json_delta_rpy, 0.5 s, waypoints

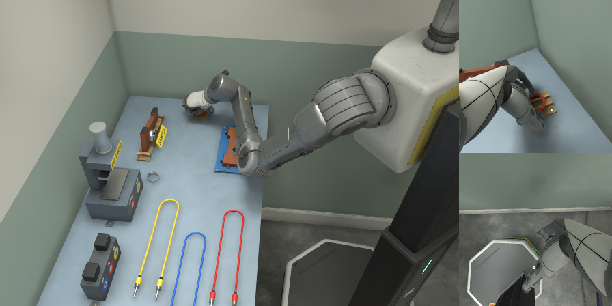R 82 -330 632, -5 72 -69, 26 -66 -70, 104, tips 9 -10 133, 25 112 135, 6 113 135, -11 113 131. L 744 241 840, 25 -21 -94, -64 -77 0, 30, tips 14 -18 122, 17 -82 123, 7 -47 80, -10 -43 72. Base. Camera -371 835 1904, 58 -38 -72, -55 -83 0

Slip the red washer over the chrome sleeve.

{"right": {"position": {"x": -0.6, "y": 0.5, "z": 0.4}, "rotation": {"roll": -0.1, "pitch": 0.0, "yaw": 0.0}, "index": {"index_x": 0.1, "index_y": -0.1, "index_z": 0.0}, "middle": {"middle_x": 0.1, "middle_y": -0.1, "middle_z": 0.0}, "ring": {"ring_x": -0.1, "ring_y": -0.1, "ring_z": 0.0}}, "left": {"position": {"x": 0.2, "y": -0.3, "z": -1.2}, "rotation": {"roll": 0.6, "pitch": 0.4, "yaw": 0.0}, "grip": 0.21, "thumb": {"thumb_x": 1.0, "thumb_y": -5.0, "thumb_z": 0.0}, "index": {"index_x": 0.1, "index_y": 8.0, "index_z": 0.0}, "middle": {"middle_x": 0.8, "middle_y": 0.0, "middle_z": -0.2}, "ring": {"ring_x": 0.0, "ring_y": 0.0, "ring_z": 0.1}}, "base": {"forward": 0.1, "left": -0.2, "turn_left": 0.0}}
